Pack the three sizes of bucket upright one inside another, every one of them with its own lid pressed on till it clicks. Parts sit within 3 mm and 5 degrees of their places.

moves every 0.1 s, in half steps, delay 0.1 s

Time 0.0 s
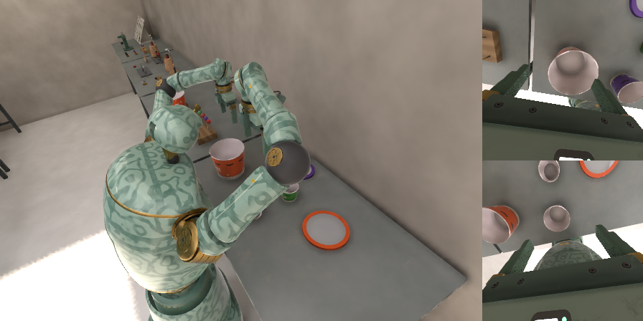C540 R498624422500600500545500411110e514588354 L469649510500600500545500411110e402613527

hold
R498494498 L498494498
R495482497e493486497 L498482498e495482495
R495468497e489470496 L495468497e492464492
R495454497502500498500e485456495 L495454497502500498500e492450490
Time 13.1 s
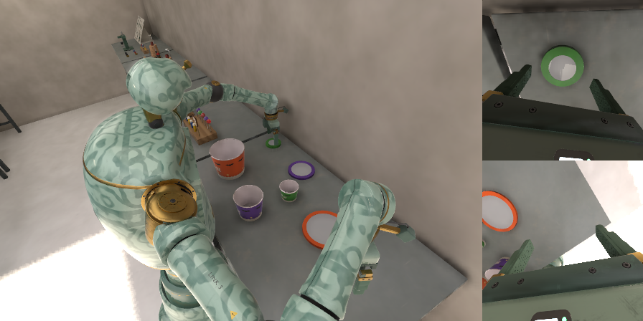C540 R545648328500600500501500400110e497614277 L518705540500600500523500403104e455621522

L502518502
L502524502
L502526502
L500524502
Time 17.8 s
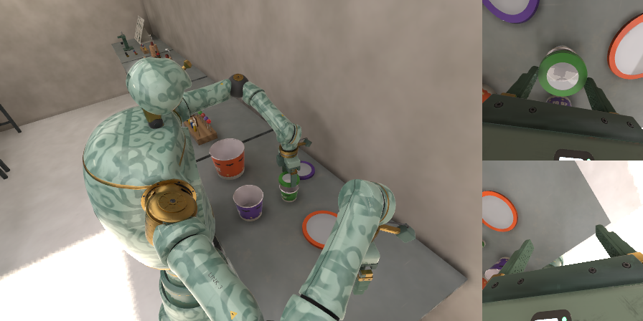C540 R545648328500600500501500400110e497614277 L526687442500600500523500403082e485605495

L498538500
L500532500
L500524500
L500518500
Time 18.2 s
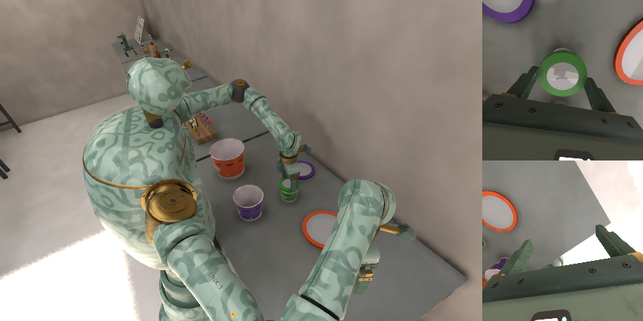C540 R545648328500600500501500400110e497614277 L526695442500600500523500403082e485610494

L498514502
L498512502
hold
hold
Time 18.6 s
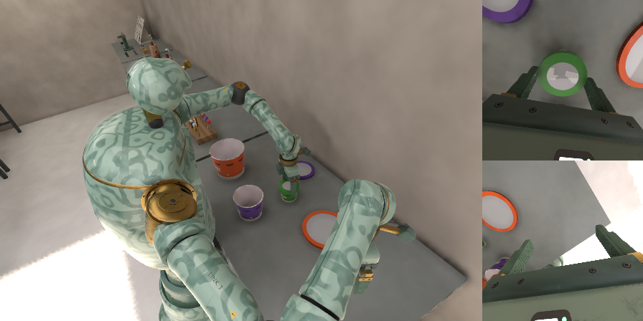C540 R545648328500600500501500400110e497614277 L526698442500600500523500403082e485613494

hold
L500508500
L500516500
L500522500
L500526500
L500528500
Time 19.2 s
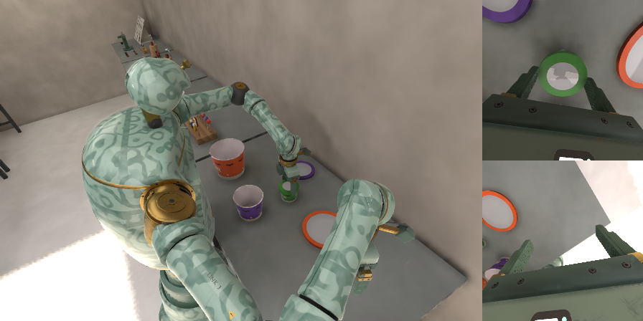C540 R545648328501600500501500400110e497614277 L526698442500600500523500403082e485613493

hold
hold
hold
L498510500
L498500500
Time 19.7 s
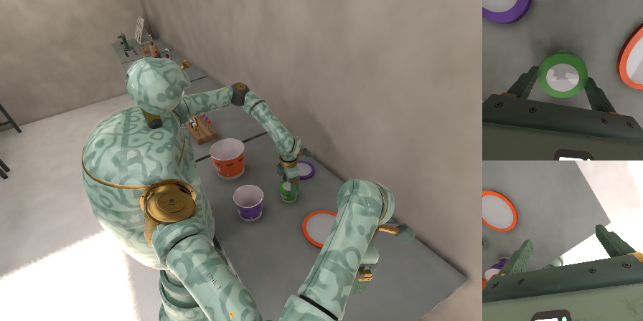C540 R545648328501600500501500400110e497614277 L526699442500600500523500403082e485614493

L498490500
L498480500
L498466500
L498456500e500464502
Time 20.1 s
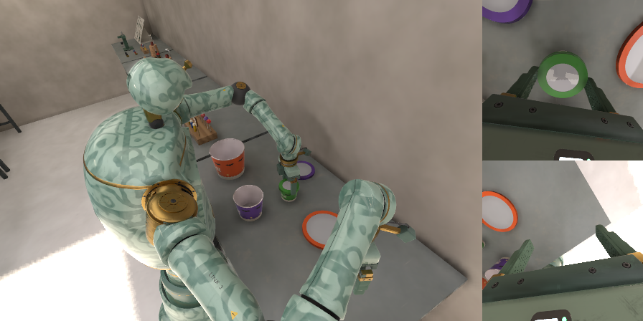C540 R545648328500600500501500400110e497614277 L526697442500600500523500403082e485612494

L497440497
L492426494500502500500
L480414486500506502500
L466412475500508502500
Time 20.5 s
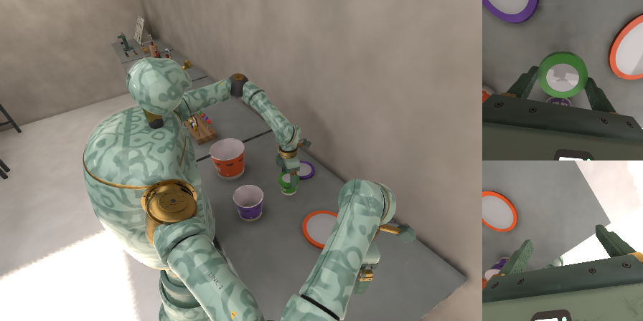C540 R545648328500600500501500400110e497614277 L526685442501600500522500402082e484603495

L448422462500510502500
L434436453500510500500
L424454443500512500500
L418470438500512502500
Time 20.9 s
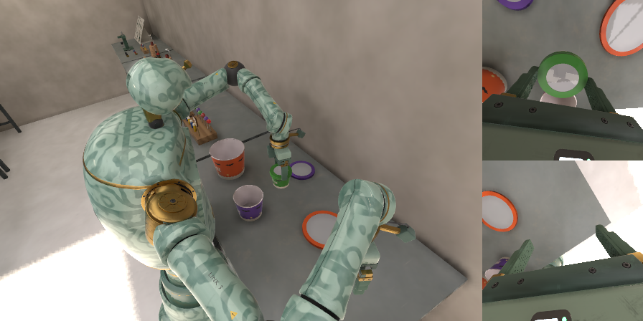C540 R545648328500600500501500400110e497614277 L516669435501600500516500401082e483591495

L418480438500510502500
L421484442500508502500
L431488450500508500500
L444492459498506500500
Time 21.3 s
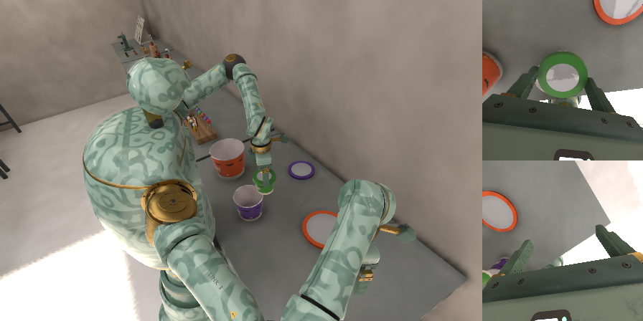C540 R545648328500600500501500400110e497614277 L499663423500600501508501400082e484584488

L461494472
L476496483498502502500
L488498492
L495498497
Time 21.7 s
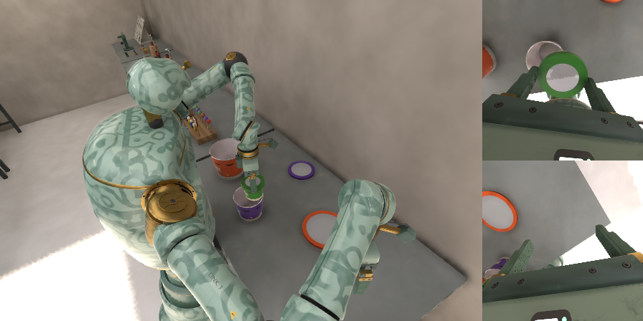C540 R545648328500600500501500400110e497614277 L491662416500600500505500400082e485581483

hold
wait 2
B500500501
B500499503
B500498506
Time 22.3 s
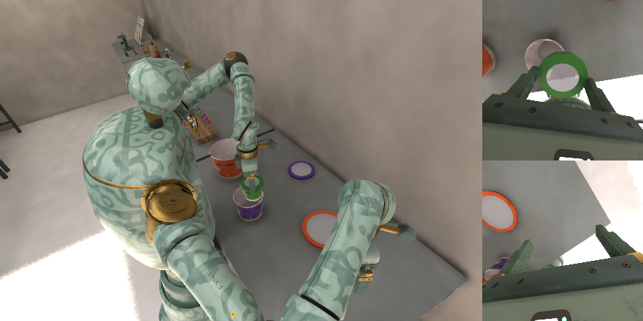C540 R545648328500600500501500400110e497614277 L490662416500600500505500400082e485581483

B500496509
B500496511
B500495513
B500495514
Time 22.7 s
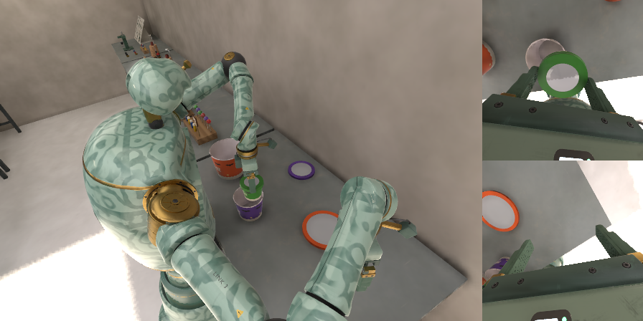C540 R547648330500600500504500400110e500614278 L490662416500600500508500400082e484581483

B500494516
B500494516
B500494517
B500494517
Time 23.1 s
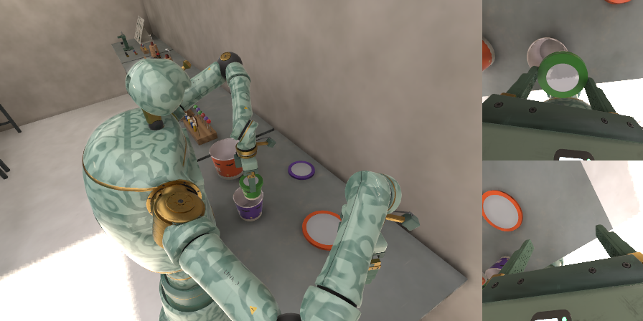C540 R550648333500600500508500400110e506614280 L489662417500600500512500401082e480581484

B500493518
B501494517
B501494516
B500495514
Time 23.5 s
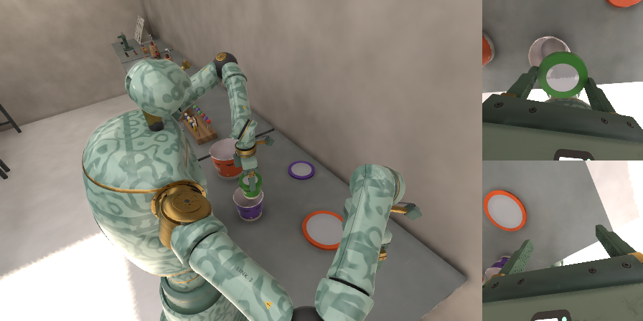C540 R554648338500600500513500401110e513614282 L489662418500600500517500401082e476581484

B500495513
B500496511
B500497509
B500498506
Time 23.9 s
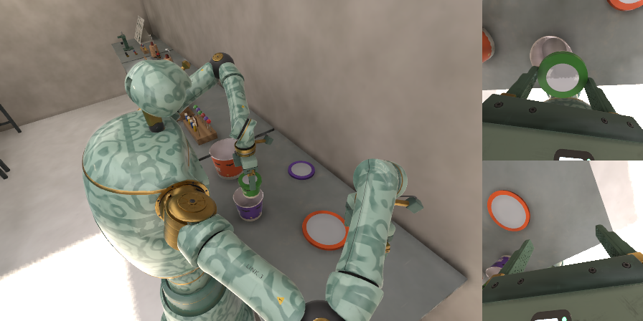C540 R556648341500600500517500401110e517614284 L488662419500600500521500402082e473581485

B500498504
hold
B500499502
B500499503
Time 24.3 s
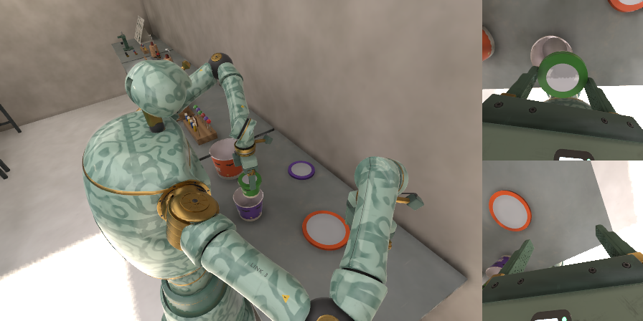C540 R557648342500600500518500402110e519614284 L488662420500600500522500403082e472581485

B500498506
B500497508
B500496511
B500495513
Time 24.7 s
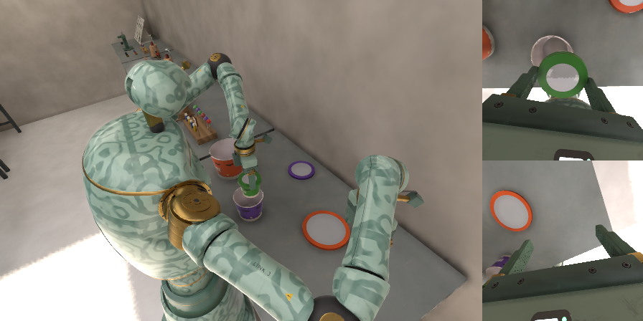C540 R558648344500600500520500402110e521614285 L488662420500600500524500403082e471581485

B500495514
B500495515
B500494517
B500493518
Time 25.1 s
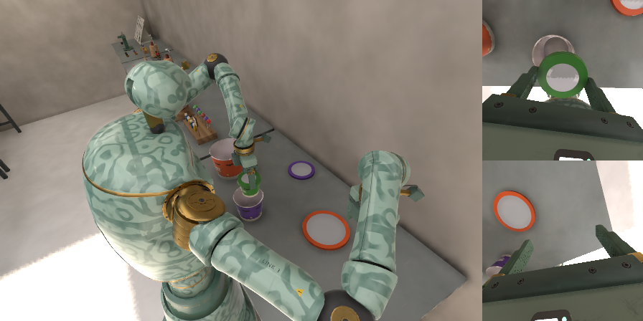C540 R561648348500600500524500403110e526614288 L487662421500600500528500404082e468581485

B500493517
B500494517
B500494517
B501494516
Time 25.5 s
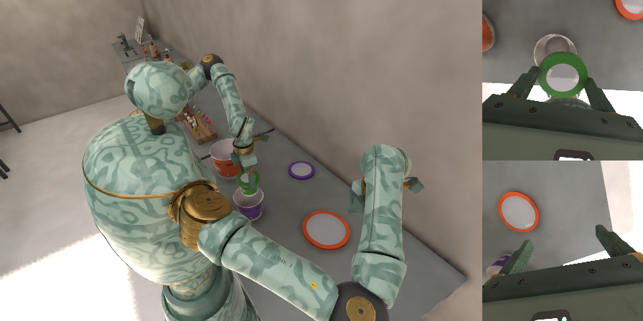C540 R564648352500600500529500404110e532614291 L487662422500600500533500405082e464581485

B501495514
B500496513
B500496511
B500496510
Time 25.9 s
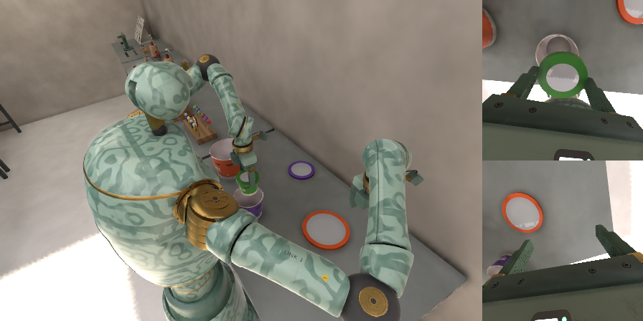C540 R566648357500600500533500406110e537614294 L486662423499600500537500407082e460581485

B500497507
B500498504
hold
B500500502
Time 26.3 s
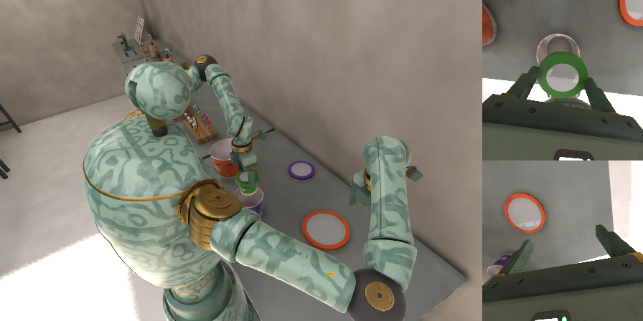C540 R567648359500600500535500406110e539614295 L486662423500600500539500408082e459581484

B500499505
B500497509
B500495512
B500495514
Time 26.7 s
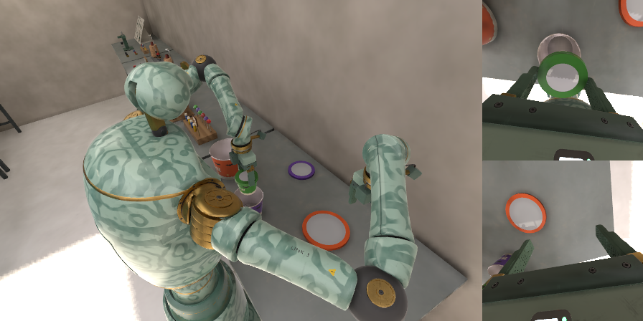C540 R568648361500600500536500407110e541614296 L485662424500600500540500408082e457581485

B500494515
B500494516
B500494516
B500495515
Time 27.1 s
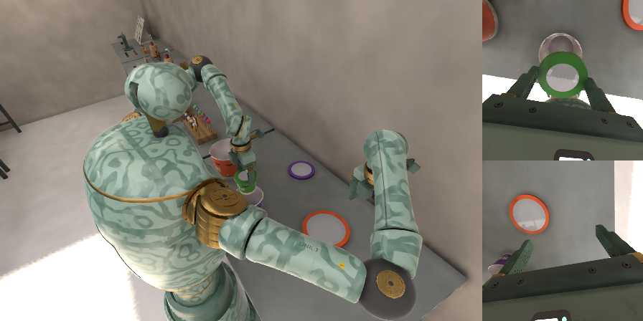C540 R570648365500600500540500408110e546614300 L485662424500600500544500410082e454581484

B500496512
B500497509
B500498506
hold
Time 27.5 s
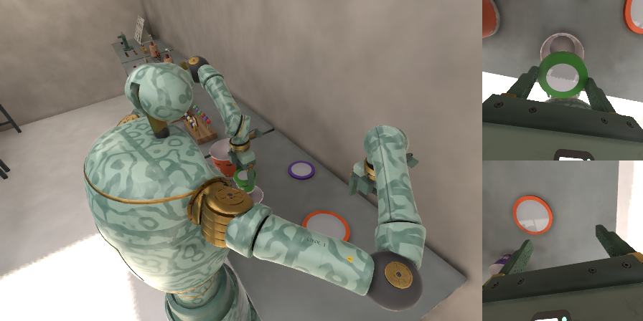C540 R571648369500600500544500410110e549614303 L484662425500600500547500412082e451581484

hold
hold
L500508500
L500518500
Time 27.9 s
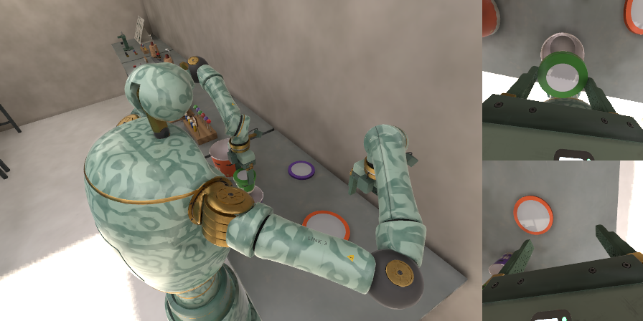C540 R571648369500600500544500410110e550614303 L484662425500600500548500412082e451581483

L500534500
L498550500
L500566502
L500574502
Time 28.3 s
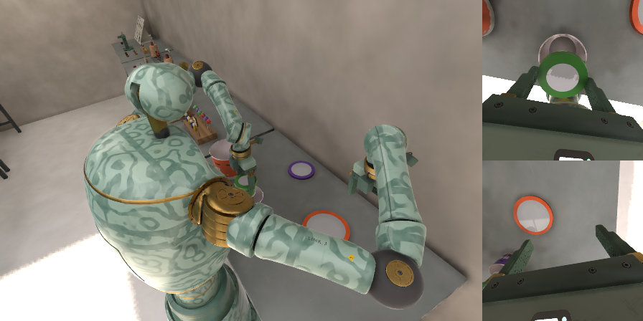C540 R571648369500600500544500410110e550614303 L484671425499600500548500412082e453585484

L500570500502500498500
L500558500
L500540500
L498524500
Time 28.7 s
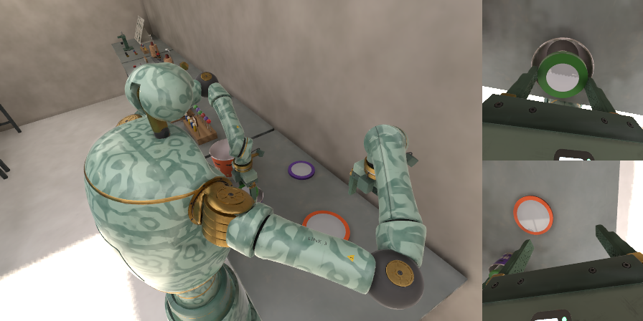C540 R571648369500600500544500410110e550614303 L484685425500600500548500412082e456595483

L498512500
hold
hold
hold
L498508498
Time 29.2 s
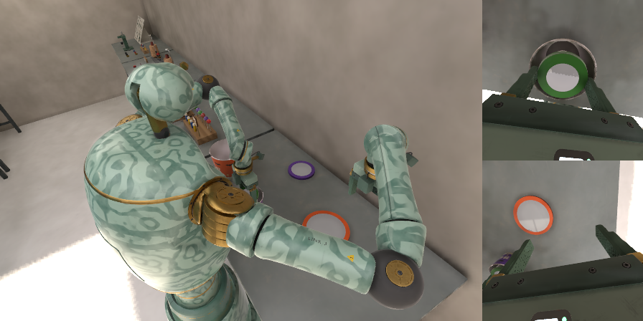C540 R571648369500600500544500410110e550614303 L484687425500600500548500412082e457598483

L498518498
L500524500
L500526500e500530502
L500524500e500528502
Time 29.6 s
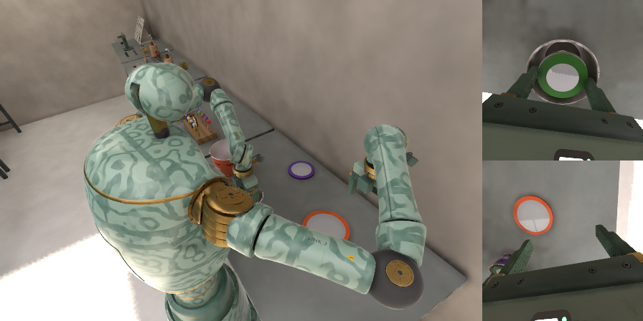C540 R571648369500600500544500410110e550614303 L484691425500600500548500412082e458601483

L498522500
L500520500
L500518500
hold
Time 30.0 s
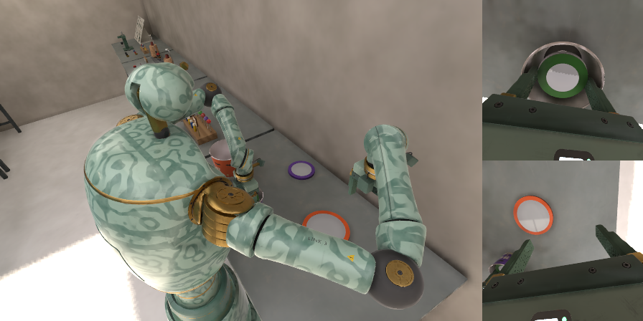C540 R571648369500600500544500410110e550614303 L484696425500600500548500412082e458606483

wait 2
L498502500
L498498500
L498488498
L500478498
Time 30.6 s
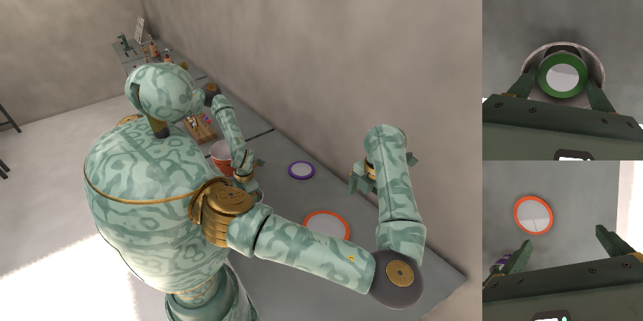C540 R571648369500600500544500410110e550614303 L484696425500600500548500412082e458606483

L500466500
L498456500
L498438500
L498420500
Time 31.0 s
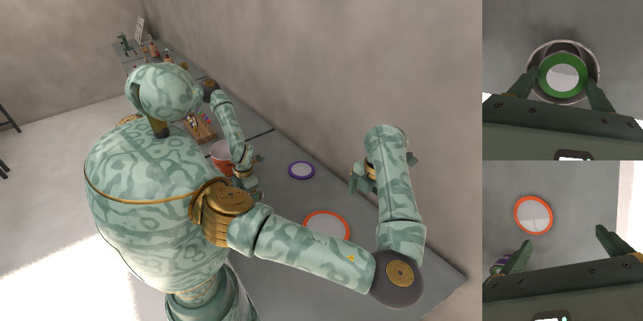C540 R571648369500600500544500410110e550614303 L484689425500600500548500412082e457601483

L497406505
L494400512
L488402529
L483410551498500502500
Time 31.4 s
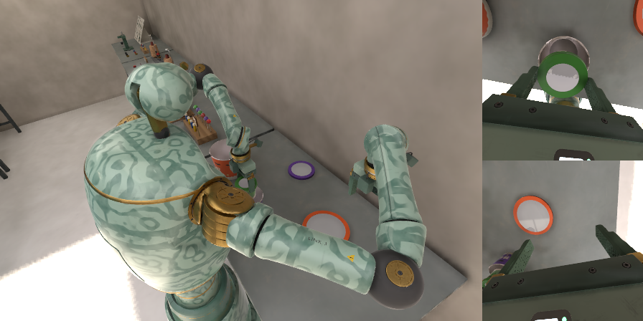C540 R571648369500600500544500410110e550614303 L483670427501600500548500412082e452586484

L476432573
L471452589500500502500e409490551
L467472598
L466484604
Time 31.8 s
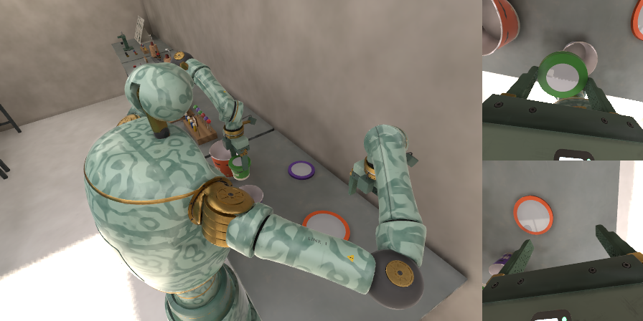C540 R571648369500600500544500410110e550614303 L479655440500600499547499412082e435578493

L464490604
L464492604
L464494604
L465496606
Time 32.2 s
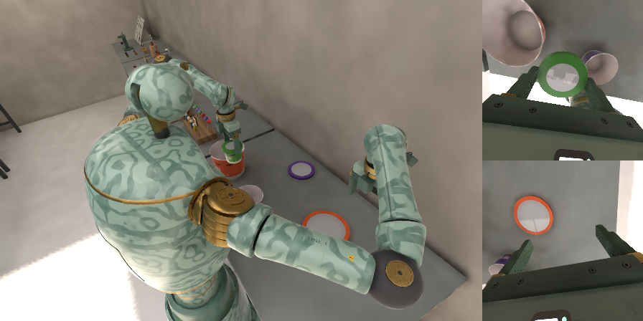C540 R571648369500600500544500410110e550614303 L472652462500600499547499412082e414581502

L466498604
L467500600
L472508584
L476514567
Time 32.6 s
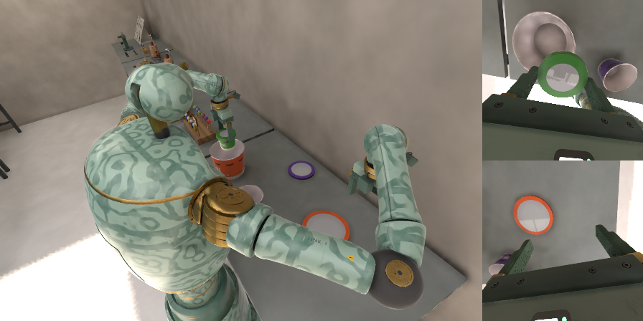C540 R571648369500600500544500410110e550614303 L465652483500600499547499412082e397587505

L483518543
L491518523
L496512509
L498504502500502500500
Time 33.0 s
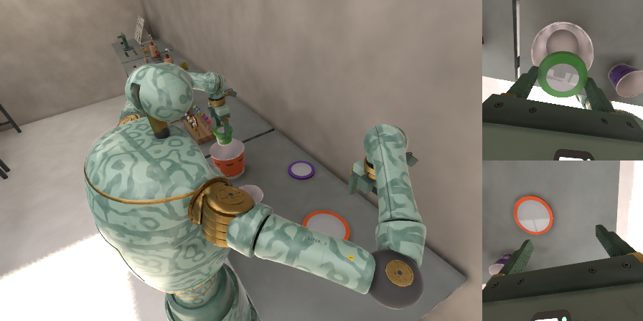C540 R571648369500600500544500410110e550614303 L462655493500600500547500412082e391591505

hold
L500500498500500500500
hold
hold
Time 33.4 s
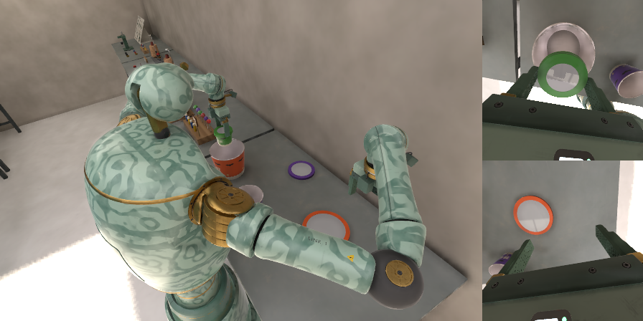C540 R571648369500600500544500410110e550614303 L462656493500600500547500412082e391592505

L501492494
L503484487
L511486467
L517494447
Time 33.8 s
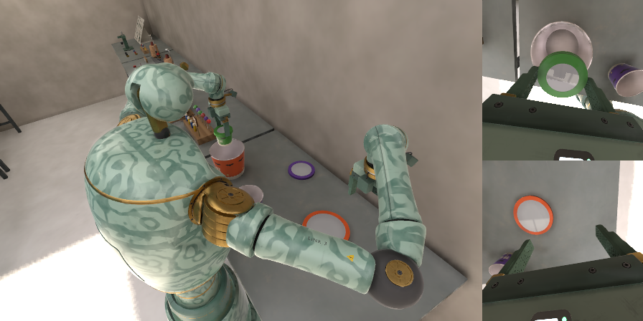C540 R571648369500600500544500410110e550614303 L462654491500600500547500412082e392591505

L524504427
L529512411
L531518403
L533522400
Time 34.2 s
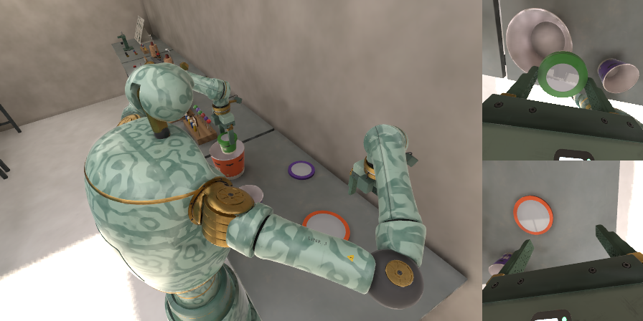C540 R571648369500600500544500410110e550614303 L468655475500600500547501412082e402587505

L533524400
L532524398
L532524398
L530526399
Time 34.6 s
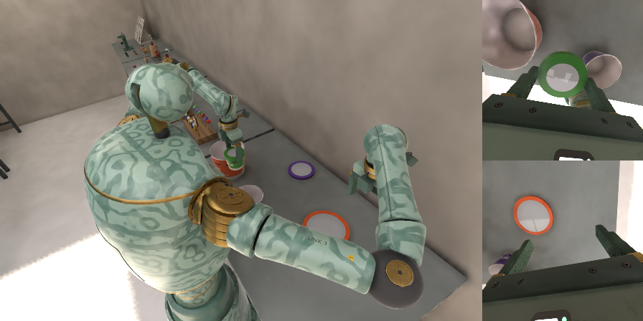C540 R571648369500600500544500410110e550614303 L475660454499600501547501412082e422584501

L531524401
L530522405
L527520418
L522516434
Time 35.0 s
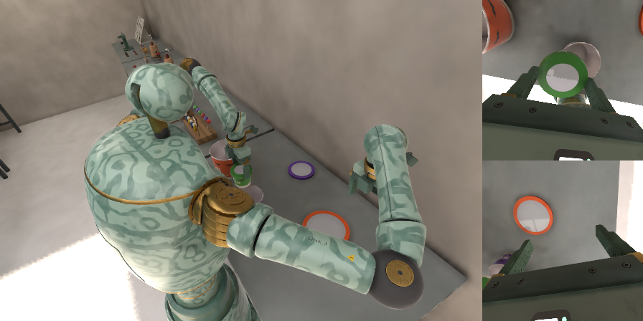C540 R571648369500600500544500410110e550614303 L481666434499600501547501412082e442584491

L514510454
L508506472
L503502487
L501500496
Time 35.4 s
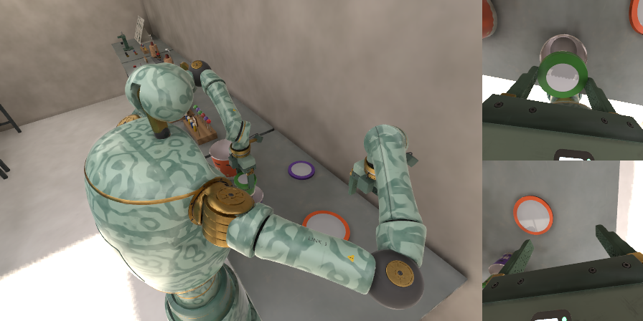C540 R571648369500600500544500410110e550614303 L484668425500600500547500412082e452585484

hold
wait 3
L498500502
hold
hold
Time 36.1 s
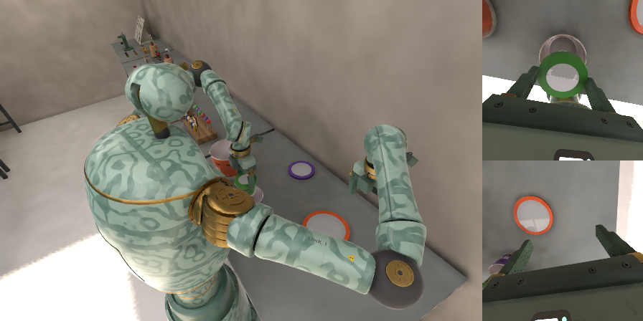C540 R571648369500600500544500410110e550614303 L484668426500600500547500412082e452585484

hold
L500510498
L498522498e507526503
L498542500e511536502
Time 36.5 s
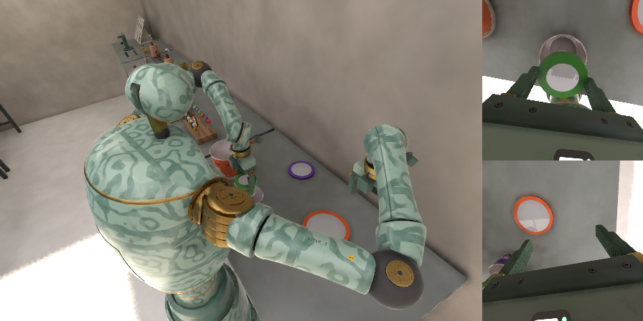C540 R571648369500600500544500410110e550614303 L484669425500600500547500412082e453585484

L500560500e513548503
L500574500
L500576500
L500564500
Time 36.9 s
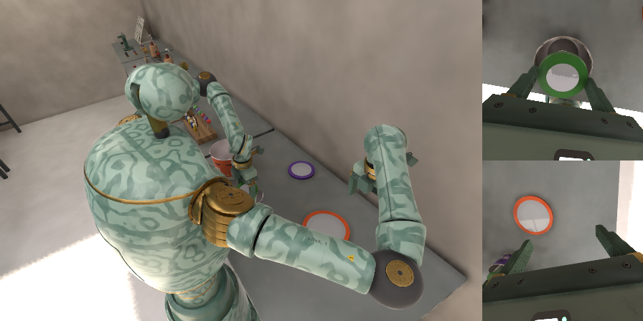C540 R571648369500600500544500410110e550614303 L484683426499600500547500412082e455595484

L498548498
L498532500
L498526500
L500522500
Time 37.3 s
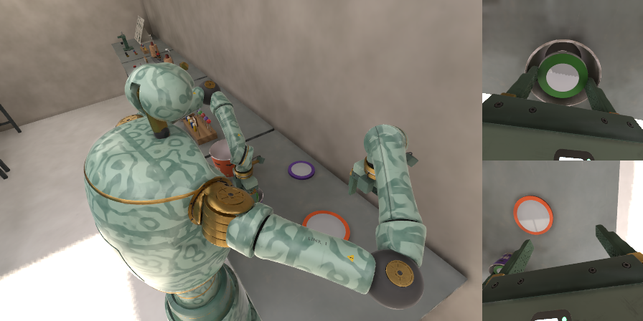C540 R571648369500600500544500410110e550614303 L483692426499600500547500412082e457604484

L500518500500500498510
L500512500500500498509
hold
L500506500500500500500
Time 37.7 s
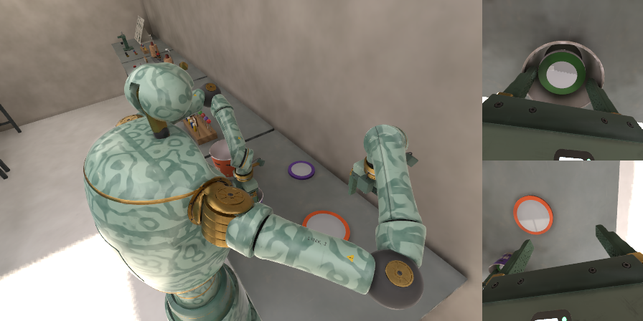C540 R571648369500600500544500410110e550614303 L484695425500600500547500412087e457606483

hold
hold
L500502500
L500498500
